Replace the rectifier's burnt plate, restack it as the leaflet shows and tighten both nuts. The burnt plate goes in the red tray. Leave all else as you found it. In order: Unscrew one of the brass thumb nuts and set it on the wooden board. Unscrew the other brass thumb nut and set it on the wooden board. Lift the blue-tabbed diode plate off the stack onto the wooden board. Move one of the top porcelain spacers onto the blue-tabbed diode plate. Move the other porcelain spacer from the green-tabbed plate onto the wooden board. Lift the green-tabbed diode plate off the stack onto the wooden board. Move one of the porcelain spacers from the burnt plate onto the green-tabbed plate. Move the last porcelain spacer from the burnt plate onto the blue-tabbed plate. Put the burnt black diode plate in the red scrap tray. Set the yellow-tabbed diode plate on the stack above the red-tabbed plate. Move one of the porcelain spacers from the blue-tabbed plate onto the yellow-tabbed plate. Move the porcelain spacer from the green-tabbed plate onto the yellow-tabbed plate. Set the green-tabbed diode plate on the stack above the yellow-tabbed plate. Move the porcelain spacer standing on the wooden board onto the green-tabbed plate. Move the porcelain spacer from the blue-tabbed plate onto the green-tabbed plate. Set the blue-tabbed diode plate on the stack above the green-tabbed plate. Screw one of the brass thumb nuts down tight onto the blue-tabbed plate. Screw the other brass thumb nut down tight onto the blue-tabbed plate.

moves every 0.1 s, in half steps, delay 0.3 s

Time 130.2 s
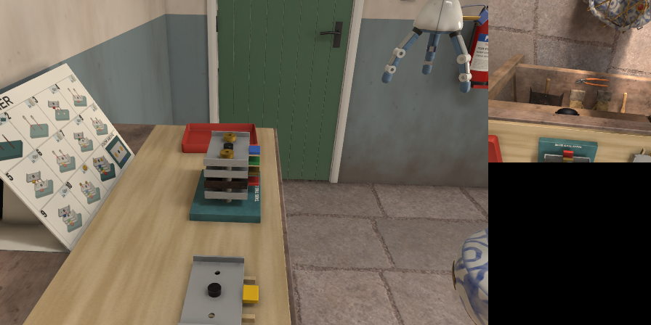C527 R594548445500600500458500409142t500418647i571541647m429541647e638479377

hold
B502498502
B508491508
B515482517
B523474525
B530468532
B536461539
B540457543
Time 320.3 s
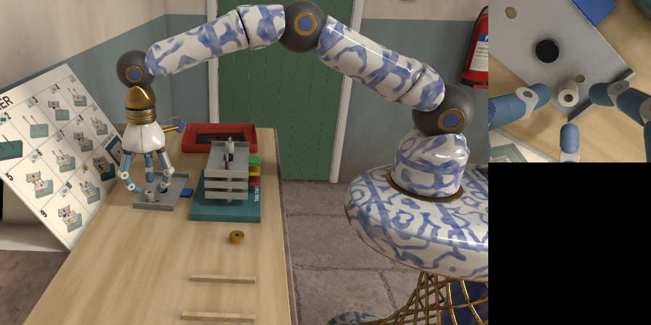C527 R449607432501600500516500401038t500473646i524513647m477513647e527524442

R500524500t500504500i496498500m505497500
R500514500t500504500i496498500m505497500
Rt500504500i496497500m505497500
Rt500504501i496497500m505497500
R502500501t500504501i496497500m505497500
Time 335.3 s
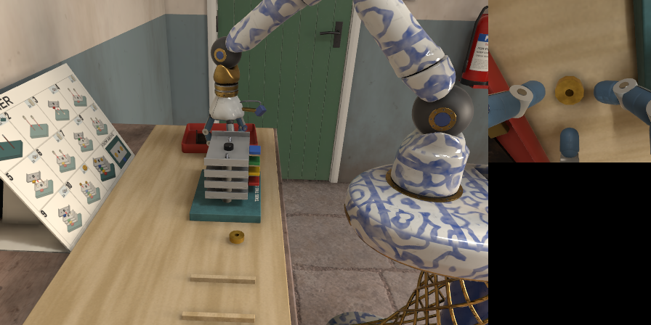C527 R490609483500600499428500431048t500468646i527516646m472516646e551499458

hold
R500502500t500502500i498499500m502499500
R500508500t500504500i497498500m504498500
R500518500t500504500i497498500
R500524500t500504500i497498500m504498500
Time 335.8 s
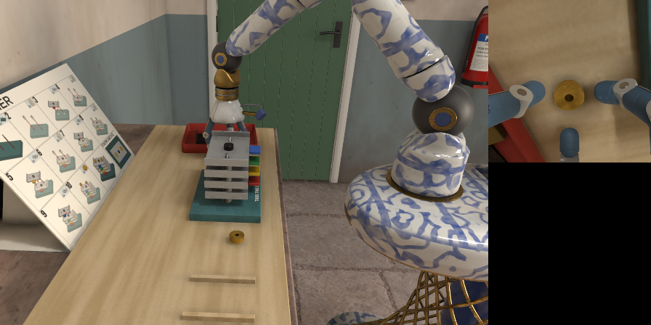C527 R490610482500600499428500431047t500469646i527516646m473516646e551499458

R500522500t500504500i497498500m504498500
R500512500t500504500i497498500m504498500
Rt500504500i497498500m504498500
Rt500504500i497498500m504498500
Rt500504500i497498500m504497500
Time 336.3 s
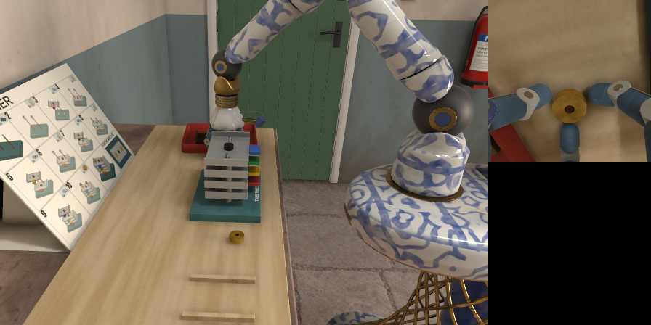C527 R490615482500600499428500431035t500475646i523513646m478513646e549501459

Rt500504500i497498500m504497500
Rt500499500i496498500m499500500
Rt500501500i500501500m501499499
Rt500504498i496498498m506496497
R500494500t500508497i493496496m511494495
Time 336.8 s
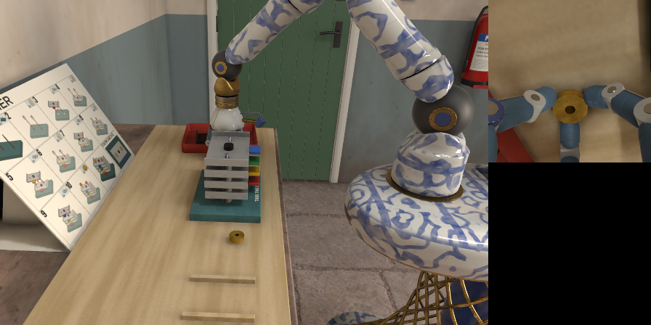C527 R490615482500600499428500431027t500479647i519511646m482511647e549501459

R500484500500496500500
R501464498500476500500m508495497
R499442497500452500500i493496497
R501418491503432499500
R503406485501420498500t500508497i492494496m508495496
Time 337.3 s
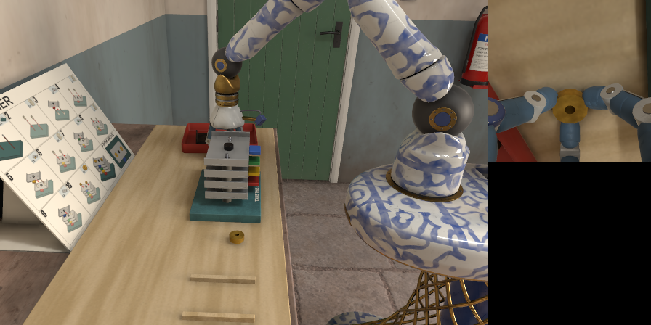C527 R490611482500600499433499426024t500480646i518510646m483510646e550500459

R502402475500412500500i490493495m510496495
R504408466500410500500t500509496i488492494m511496495
R506418448500412500500t500508497i489492495m509496496
R506428434501412498500m509495495
R507448418499412497500t500507497
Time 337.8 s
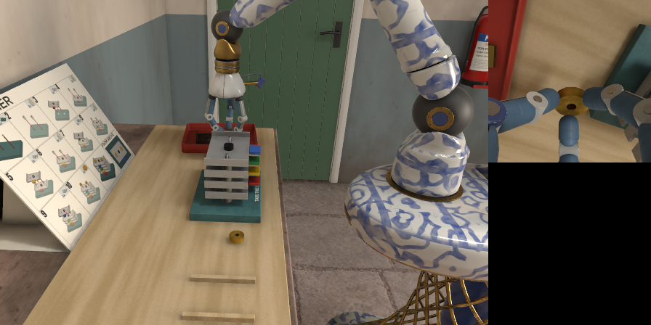C527 R490587477500600500501500400021t500482646i518511646m486507645e562491456

R509472409498414499500
R509494412500420500500
R508510424500428500500
R505518446498448499500
R503516471498468499500
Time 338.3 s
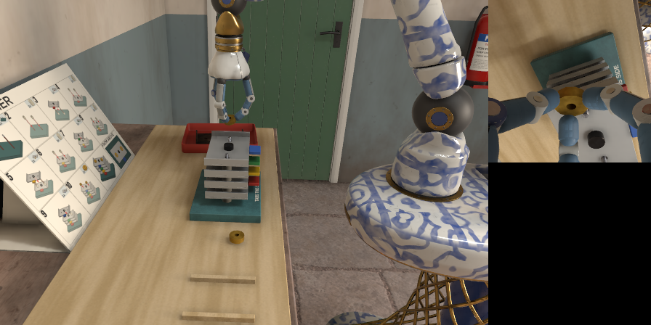C527 R492576456500600501572501431021t500482646i518511646m486507645e569486450

R501510488t500506497i492493496m508497496
Rt500504498i494494497m506498497
R500500500500500500500
Rt500505498
hold
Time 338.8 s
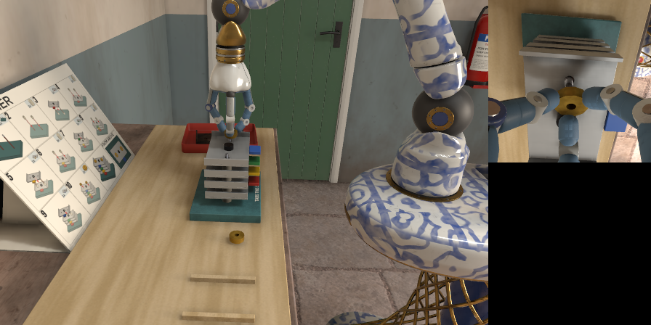C527 R493579447500600500589500454021t500481646i518510646m486507645e569486449

hold
R498500506
R497502512
R496506509
R499508502
R501506498
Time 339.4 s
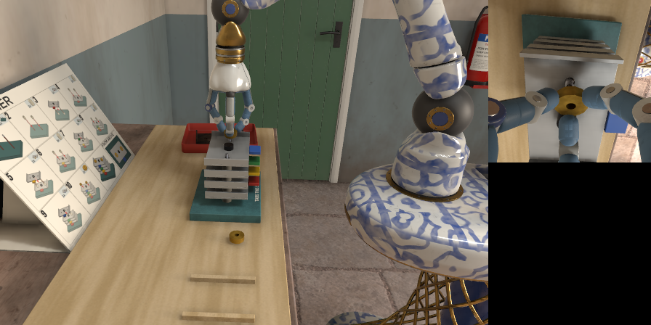C527 R493579448500600501589500454021t500481646i518510646m486507645e569486449

R500504500
hold
hold
hold
R500502500
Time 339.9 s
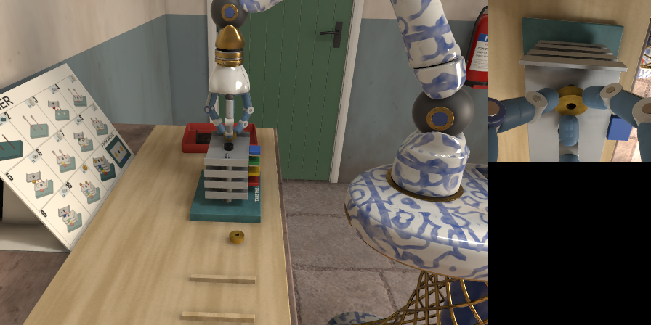C527 R493581449500600501589500454021t500481646i519510646m487507645e568487450

R500504500500508500500
R499504502500546500500i491495496m505497497
R496504502500590500500t500506498i490494496m506496497
R495504504500612500500t500507497i488494495m507495496
R496504507500614500500t500508497i488493494m508495496
R496504507500614500500
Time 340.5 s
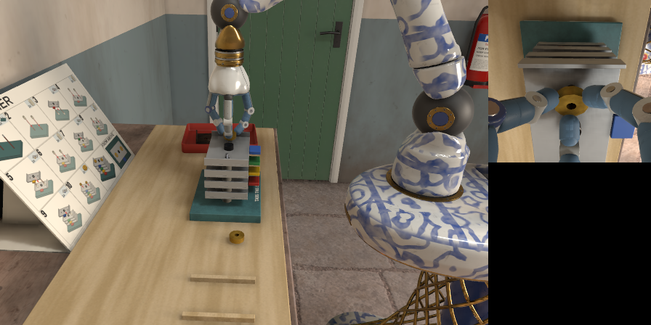C527 R493581449500600501581500442021t500481646i519510646m487507645e568487449

R497504508500616500500
R500504507500616500500i489493495m508494495
R500504507500616500500
R503504507500616500500
R503504507500616500500
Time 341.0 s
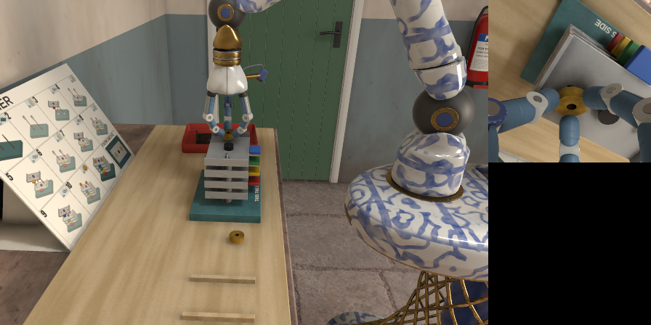C527 R492581450500600500480500402020t500482646i518510646m487507645e566487445

R504504505500616500500
R505504506500616500500
R507504504500616500500
R507504504500616500500
R506504502499616502500
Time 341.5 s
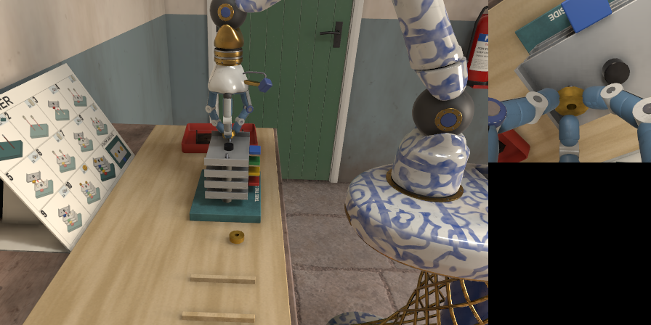C527 R492581452500600500405500470021t500482646i518510646m487507645e567486442

R507504500499616502500
R507504500498616499500
R506504499498616499500
R505504496500616500500
R505504496500614500500
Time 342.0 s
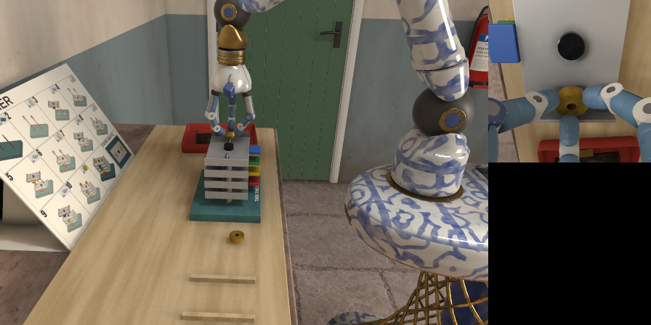C527 R494581452499600500421499561020t500482646i519510646m487507644e568486439

R503504495500614500500
R502504494500616500500
R501504496498616499500
R499506494498616499500t501507497i488494494m507494496
R498506496500616500500
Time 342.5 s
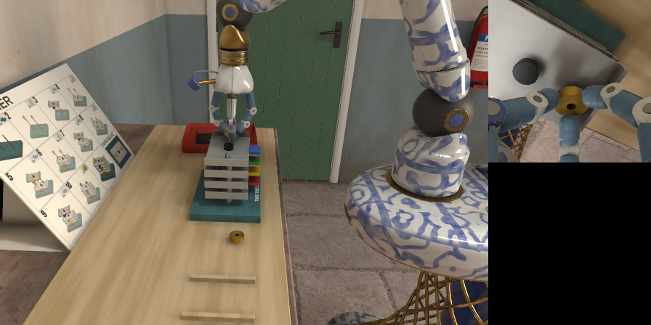C527 R494581450499600500525500597021t500482646i519510646m487507644e568486434

R498504496500608500500
R497506498500568500500
R500502500501524498500
hold
R500502500500500500500
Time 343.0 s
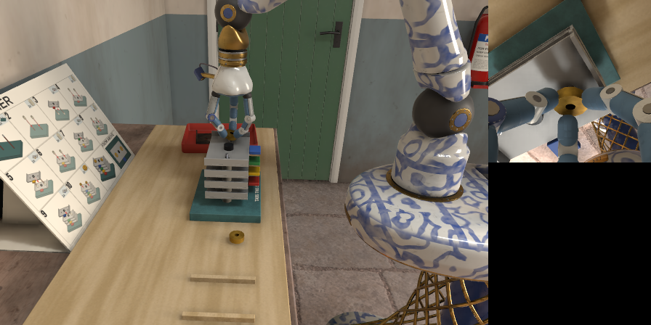C527 R494581449499600500593501537020t500481646i517510645m486506645e567486431

hold
R502500501498500499500t501508497i491493496m509496495
R499500502493500493500
R498500503485500487500
R497500505480500484500
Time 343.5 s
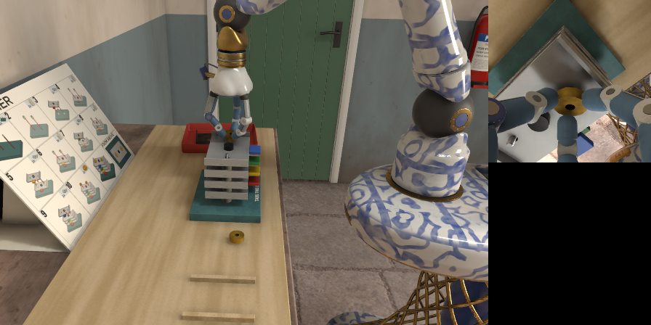C527 R494582449500600500597500526020t500481646i517511645m486506645e566486431

R496502507476500481500t501509496i489492494m507498497
R497502508476498481500
R497502508477498484500
R498502506480500487500
R499500504486500488500
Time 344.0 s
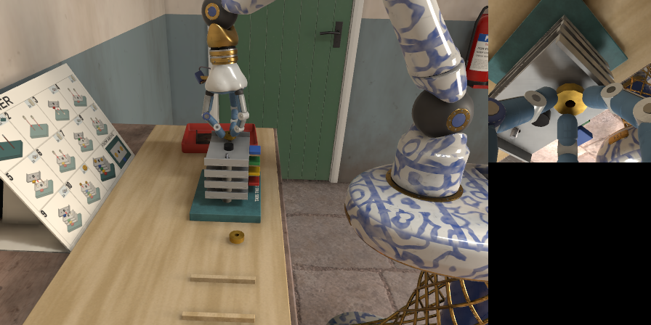C527 R493581450513598484596492527021t500480646i518510645m487505644e556492435

hold
R501500503498500499500
hold
hold
Rt500507497i493493497
